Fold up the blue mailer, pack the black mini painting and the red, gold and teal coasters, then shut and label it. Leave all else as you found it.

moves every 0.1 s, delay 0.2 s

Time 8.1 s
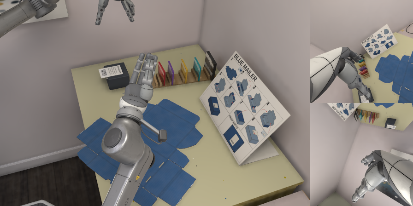C545 R509618404550424542486540590104t509490633i525612635m506613635r489613631e449687296 L464641499500600500405500468104t509510633i525388635m506387635r489387631e385643537

R578588476541513577500
R557612487537513577500 L498498499
R535613505530511572500e500521537
R517590532521506563500e512506546
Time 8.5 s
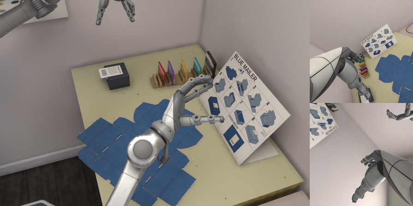C545 R545655393600503503498468595104t509490633i525612635m506613635r489613631e447700307 L465641499500600500405500468104t509510633i525388635m506387635r489387631e385643537

R502559556513500553500e523490555
R488536570507495546500e527479558
R473524574503491541500e525475557
R460516573500488538500e521473554
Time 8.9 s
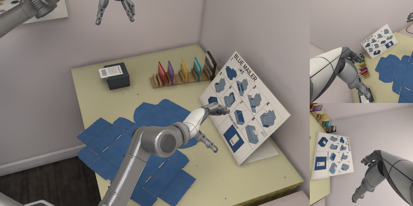C545 R547688412568572509531460586104t509490633i525612635m506613635r489613631e453699327 L465641499500600500405500468104t509510633i525388635m506387635r489387631e385643537

R451509566497486535500
R448509558495486532500
R462528538493491527500e507481536
R488555510492499520500e501495518
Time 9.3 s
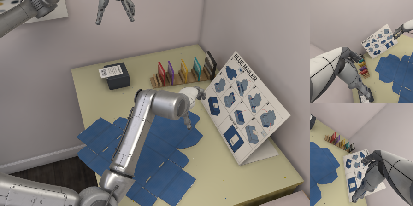C545 R527695441522597514531480593104t509490633i525612635m506613635r489613631e461688347 L464641499500600500405500468104t509510633i525388635m506387635r489387631e385643537

R510571486492506512500e497505504
R517571475492508507500e495509498
R514561473493508504500e496508497
R510550476494506503500e497507498
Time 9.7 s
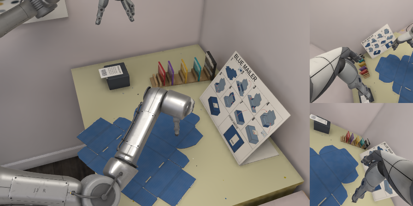C545 R525718441502600503536496593104t509490633i525612635m506613635r489613631e460688351 L464641500500600500405500468104t509510633i525388635m506387635r489387631e385643537

R506538480495505502500e497505499
R504526485496504501500
R502514490
hold
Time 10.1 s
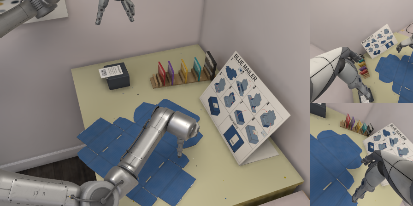C545 R529737432497600495544506590104t509490633i525612635m506613635r489613631e459691350 L464641499500600500405500468104t509510633i525388635m506387635r489387631e385643537

hold
hold
R499499499
hold
hold
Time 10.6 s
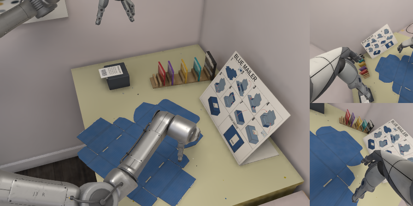C545 R529740430497600494545507589104t509490633i525612635m506613635r489613631e458692349 L464641499500600500405500468104t509510633i525388635m506387635r489387631e385643537

R499498498
R498498497
hold
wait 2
L498507498500499500500e496500503
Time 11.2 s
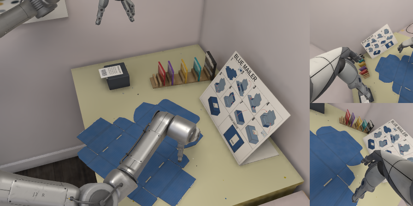C545 R529740430497600494545507589104t509490633i525612635m506613635r489613631e458692348 L464641499500600500405500468104t509510633i525388635m506387635r489387631e385643537

L498517496500498500500e489497506
R499498499 L497531495500497500500e483497508
Re501498504 L497542494500496501500e486507507
Re501498505 L496551493499495501500e491521504
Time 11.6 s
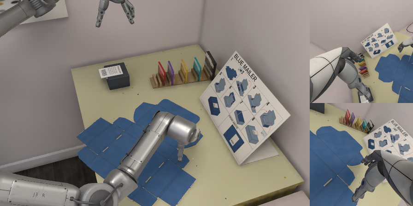C545 R529740430497600494545507589104t509490633i525612635m506613635r489613631e458692348 L464645499500600500406500467104t509510633i525388635m506387635r489387631e382642539

L497554492499495501500
L496556492499495501500
L496554492500495501500
L496554492500494500500
